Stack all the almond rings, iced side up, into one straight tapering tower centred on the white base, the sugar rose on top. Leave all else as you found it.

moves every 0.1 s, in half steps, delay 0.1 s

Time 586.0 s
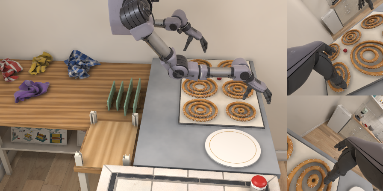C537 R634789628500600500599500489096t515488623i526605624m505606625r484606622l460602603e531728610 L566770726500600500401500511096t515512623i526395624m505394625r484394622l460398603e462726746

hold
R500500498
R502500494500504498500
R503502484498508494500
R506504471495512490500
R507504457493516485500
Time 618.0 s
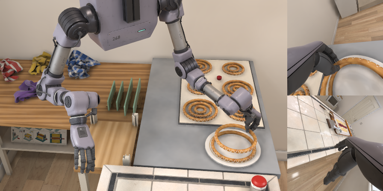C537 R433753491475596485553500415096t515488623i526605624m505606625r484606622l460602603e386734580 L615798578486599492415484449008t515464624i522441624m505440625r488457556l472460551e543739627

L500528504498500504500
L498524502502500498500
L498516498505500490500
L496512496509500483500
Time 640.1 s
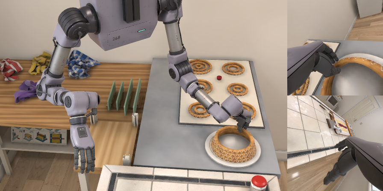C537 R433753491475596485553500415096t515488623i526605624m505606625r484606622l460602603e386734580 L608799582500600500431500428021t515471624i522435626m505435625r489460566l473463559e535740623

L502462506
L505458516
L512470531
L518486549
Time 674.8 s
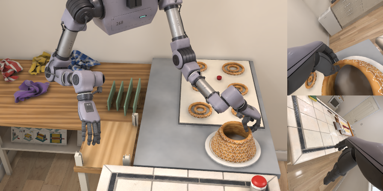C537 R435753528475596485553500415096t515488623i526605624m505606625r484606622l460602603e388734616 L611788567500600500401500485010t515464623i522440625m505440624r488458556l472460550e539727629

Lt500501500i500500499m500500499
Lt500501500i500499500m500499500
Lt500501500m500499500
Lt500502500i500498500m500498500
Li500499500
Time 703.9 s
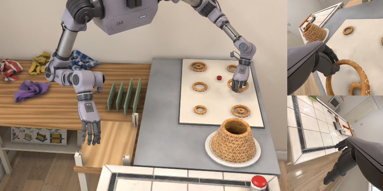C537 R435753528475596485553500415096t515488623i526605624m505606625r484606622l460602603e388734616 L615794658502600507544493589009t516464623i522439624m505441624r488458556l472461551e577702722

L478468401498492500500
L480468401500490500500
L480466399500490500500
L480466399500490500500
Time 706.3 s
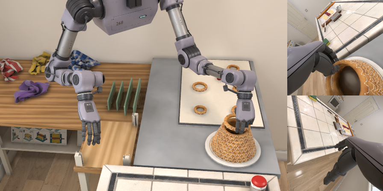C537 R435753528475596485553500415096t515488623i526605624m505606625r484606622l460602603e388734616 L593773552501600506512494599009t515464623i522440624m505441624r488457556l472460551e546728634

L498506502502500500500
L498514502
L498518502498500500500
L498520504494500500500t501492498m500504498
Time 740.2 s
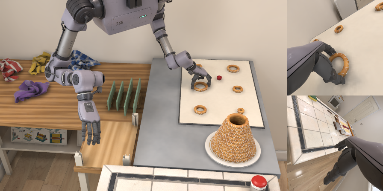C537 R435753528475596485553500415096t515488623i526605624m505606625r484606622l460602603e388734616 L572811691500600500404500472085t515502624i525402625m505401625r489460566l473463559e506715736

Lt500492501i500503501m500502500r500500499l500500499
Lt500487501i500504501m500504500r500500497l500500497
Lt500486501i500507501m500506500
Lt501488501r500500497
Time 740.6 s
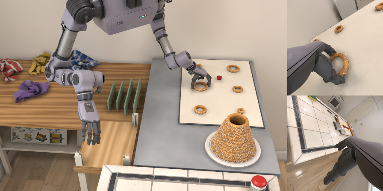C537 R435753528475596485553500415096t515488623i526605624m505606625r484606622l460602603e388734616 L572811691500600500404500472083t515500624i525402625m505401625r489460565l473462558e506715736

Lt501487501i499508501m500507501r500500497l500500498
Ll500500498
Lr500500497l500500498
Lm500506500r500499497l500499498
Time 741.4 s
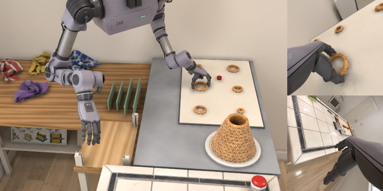C537 R435753528475596485553500415096t515488623i526605624m505606625r484606622l460602603e388734616 L572809691500600500404500472080t515498625i525404625m505403625r488459557l473461553e506714737

L503444482500508500500r500499499l500499499
L509446459500514500500
L511456439500522500500
L516460419500528500500
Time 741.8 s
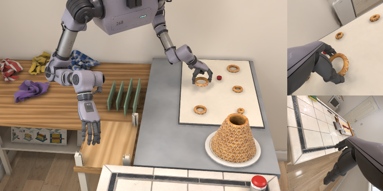C537 R435753528475596485553500415096t515488623i526605624m505606625r484606622l460602603e388734616 L573799687500600500402500478080t515498625i525404625m505403625r488458556l472461552e506712740

L517462408500532500500
L519462404500534500500
L518460402500536500500
L519462406500534500500
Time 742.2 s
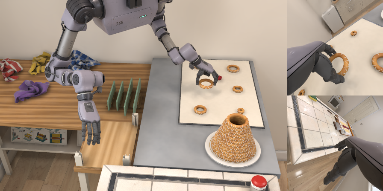C537 R435753528475596485553500415096t515488623i526605624m505606625r484606622l460602603e388734616 L577789665500600500400500505080t515498625i525404625m505403625r488458556l472460552e506721730

L519462404500534500500
L519460404500534500500
L519460404500536500500
L519460404500536500500
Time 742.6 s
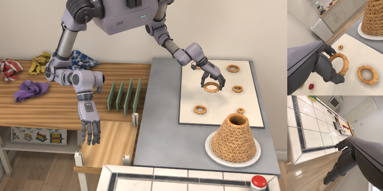C537 R435753528475596485553500415096t515488623i526605624m505606625r484606622l460602603e388734616 L580782647500600500404500527080t515498625i525404625m505403625r488458556l472460552e508729719

L517462406500534500500
L517462404500534500500
L518462402500534500500
L519462404500534500500
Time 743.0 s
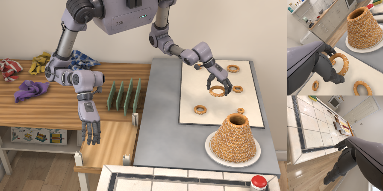C537 R435753528475596485553500415096t515488623i526605624m505606625r484606622l460602603e388734616 L584773626500600500414500551080t515498625i525404625m505403625r488458556l472460552e513738701

L519462404498536500500t502488500i500506501r500499499l500499499
L519466406498536500500
L519472404500534500500
L519480404500534500500
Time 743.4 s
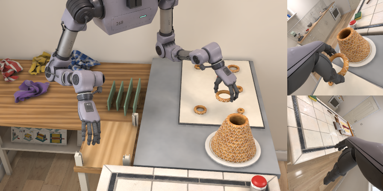C537 R435753528475596485553500415096t515488623i526605624m505606625r484606622l460602603e388734616 L588766604500600500431500572080t515498624i525404625m505403625r488457556l472460551e522743681

L519484404500534500500
L519490406500534500500
L517496406498534500500
L515498413498530500500
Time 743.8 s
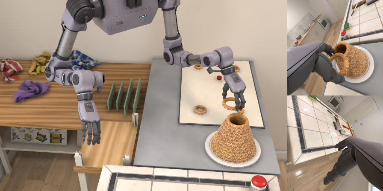C537 R435753528475596485553500415096t515488623i526605624m505606625r484606622l460602603e388734616 L592762583500600501452499588080t516498624i525404625m505403625r488457555l472460551e531741662

L514500425500526500500
L510500447500520500500
L506502469498512500500
L503502488t500488501
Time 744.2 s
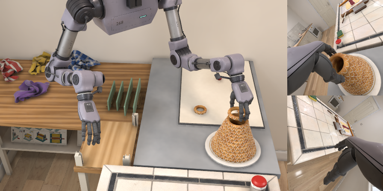C537 R435753528475596484553500415096t515488623i526605624m505606625r484606622l460602603e388734616 L595762567500600501471499596080t516498624i525404625m505403625r488457555l472460551e538737648

hold
L500500500
hold
hold
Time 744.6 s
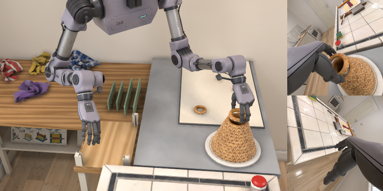C537 R435753528475596485553500415096t515488623i526605624m505606625r484606622l460602603e388734616 L595762566500600500473500596080t515498625i525404625m505403625r488457555l472460551e539736647

L498506502
L494512502
L494518502500500498500
L496520502
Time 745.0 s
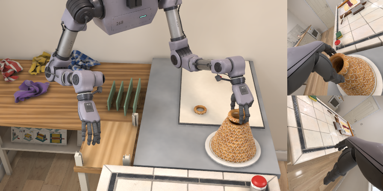C537 R435753528475596485553500415096t515488623i526605624m505606625r484606622l460602603e388734616 L594765566501600500472500596080t515498625i525404625m505403625r488457555l472460551e538737648

L498520502
L500514500t500491500i500505500m500504500
L500506500t500497500i500502500m500501500
Lt500501500i500499500m500499500
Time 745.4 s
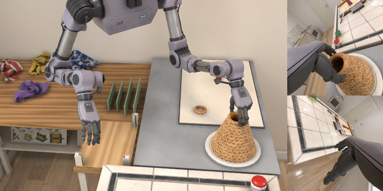C537 R435753528475596485553500415096t515488623i526605624m505606625r484606622l460602603e388734616 L594768566501600500472500596081t515499624i525404625m505403625r488457555l472460551e537737649

hold
Li500499500m500499500
Lt500500501i500499500m500499500
Lt500502500i500497500m500497500
Lt500508499i500496500m500493500r500501503l500501502
Lt500509499r500501505l501502505
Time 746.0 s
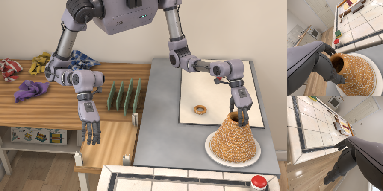C537 R435753528475596485553500415096t515488623i526605624m505606625r484606622l460602603e388734616 L594768566501600500472500596086t515502625i525401625m505400625r488457555l472460551e537737649

Lt500507499i500497500m500497500r500501506l501503506
Lm500501500r500501505l500502506
Lr500501505
Lr500501504
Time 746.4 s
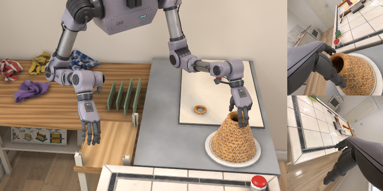C537 R435753528475596485553500415096t515488623i526605624m505606625r484606622l460602603e388734616 L594768566501600500472500596096t515510624i526396625m505395625r488459562l473463557e537737649

Lr500501503l500500501
hold
Ll500500501
hold
L500498500
L500488500
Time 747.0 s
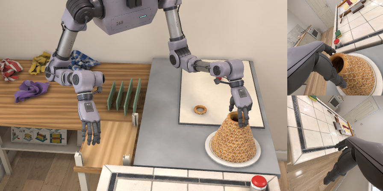C537 R435753528475596485553500415096t515488623i526605624m505606625r484606622l460602603e388734616 L594768566501600500473500596096t515510624i526396625m505396625r489460566l473463560e537737649

L500474500t500497501i500502501m500501500
L505464508500496502500t500496501i500501500
L508460519500492502500t500492502i500502501m500502500r500500499l500500499
L515472541500486500500t500499500m500501500r500500501l500499500
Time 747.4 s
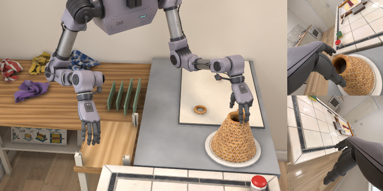C537 R435753528475596485553500415096t515488623i526605624m505606625r484606622l460602603e388734616 L595761568500600500470500595094t515506625i526398625m505397625r489460566l473463559e538737649

L521486563500478500500t501500500r500500501l500499500
L528498582500472502500t500497501i500503501m500502501r500500499l500500499
L534502596500466500500t500501500i500499500m500501500r500500499l500501500
L536508600502464500500t500496501i500501500m500502500
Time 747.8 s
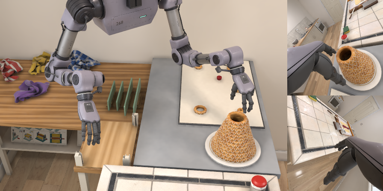C537 R435753528475596485553500415096t515488623i526605624m505606625r484606622l460602603e388734616 L601759585500600499451501587090t515504625i525399626m505398626r489460565l473462559e542740665

L534514600502464500500t500493501i500503501m500504500r500500497l500500498
L532520600500466500500t500490501i500504501m500505500
L530524600500466500500t500492501r500500497
L528528598500464500500t500509498i500496498m500497499r500500503l500500502
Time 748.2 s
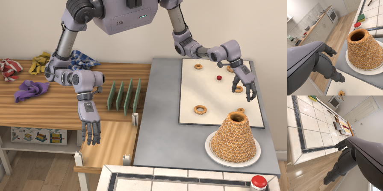C537 R435753528475596485553500415096t515488623i526605624m505606625r484606622l460602603e388734616 L608763607500600500430500571077t515495626i525404627m505403626r489460562l473462557e547737689

L526528598500464500500t500512498m500496500
L524528598500466500500
L526528600500464500500m500499500
L526528600500464500500
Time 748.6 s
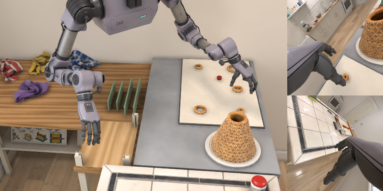C537 R435753528475596485553500415096t515488623i526605624m505606625r484606622l460602603e388734616 L613769629500600500413500550093t515507624i525399625m505399626r489460566l473462559e553727713

L524528600500464500500
L524528602500464500500
L522528601500466500500
L520528601500464500500
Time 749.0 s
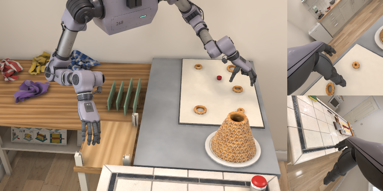C537 R435753528475596485553500415096t515488623i526605624m505606625r484606622l460602603e388734616 L618775650500600500403500526093t515507624i525399625m505399625r489460566l473462559e560710731

L520528603500462500500
L518528603500464500500
L518526601500466500500
L516526601500464500500
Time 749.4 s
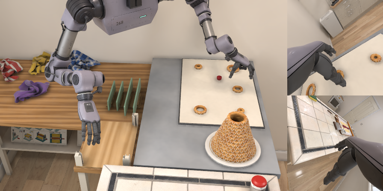C537 R435753528475596485553500415096t515488623i526605624m505606625r484606622l460602603e388734616 L622780670500600500400500503093t515507624i525399625m505399625r489460566l473462559e566696737

L516528603500462500500
L514528603500464500500
L512528603502464500500
L512526603502464502500
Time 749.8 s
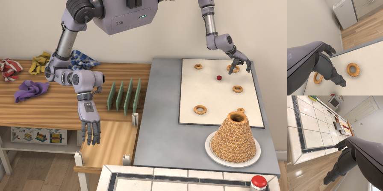C537 R435753528475596485553500415096t515488623i526605624m505606625r484606622l460602603e388734616 L626787693500600500403500475093t515507624i525399625m505399625r489460566l473462559e572683739

L510526602500466502500
L510526602500466500500
L506528604500464500500
L506526600502466500500
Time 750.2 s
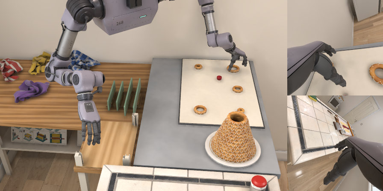C537 R435753528475596485553500415096t515488623i526605624m505606625r484606622l460602603e388734616 L628793715500600499413499451093t515507624i525399625m505399625r489460566l473462559e571681741

L508526598502466500500
L505528588500470500500
L503528570500476500500
L503524542502484498500
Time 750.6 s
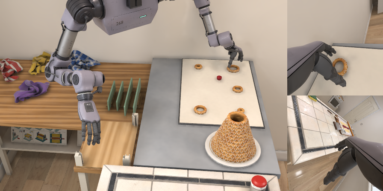C537 R435753528475596485553500415096t515488623i526605624m505606625r484606622l460602603e388734616 L629799735500600499427499431093t515507624i525399625m505399625r489460566l473462559e566686743

L501518518
L500512506502498500500
hold
hold
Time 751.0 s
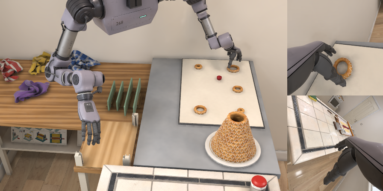C537 R435753528475596485553500415096t515488623i526605624m505606625r484606622l460602603e388734616 L630802739500600500431500428093t515507624i525399625m505399625r489460566l473462559e561692742

hold
L502510500
L504522500
L502530498498502500500
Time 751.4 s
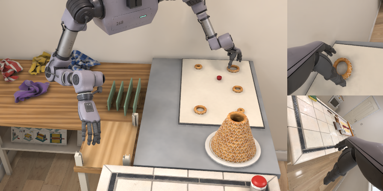C537 R435753528475596485553500415096t515488623i526605624m505606625r484606622l460602603e388734616 L630804739500600500431500428093t515507624i525399625m505399625r489460566l473462559e561694742

L500530498
L500526500
L502522498
L500512498
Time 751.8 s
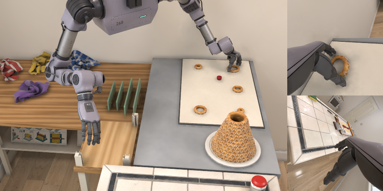C537 R435753528475596485553500415096t515488623i526605624m505606625r484606622l460602603e388734616 L630810739500600499430499428093t515507624i525399625m505399625r489460566l473462559e557703739

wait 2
Lt500499500i500503500m500502500
Lt500495500i499506500m500505500
Li499506500
Lt500496500i499506500m500505500
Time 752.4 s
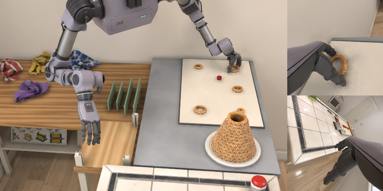C537 R435753528475596485553500415096t515488623i526605624m505606625r484606622l460602603e388734616 L630811739500600500430500428089t515506625i525402625m505401625r489460566l473462559e556705738

Lt500496500i499506500m500505500
Lt500496500i499506500m500505500
Lt500496500i499506500m500505500
Lt500496500i499506500m500505500
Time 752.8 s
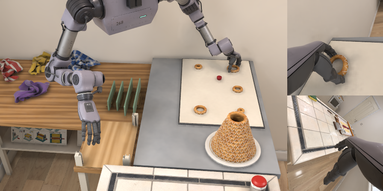C537 R435753528475596485553500415096t515488623i526605624m505606625r484606622l460602603e388734616 L630811739500600500430500428075t515499625i524411625m505408625r489460566l473462559e556705738

Lt500501500i500501500m500505500
Lm500505500
Lt500496500i500503500m500501500
Lt500489500i500505500m500501500r500500498l500500499
Lt500485501i499507500m500503500r500500497l500500497
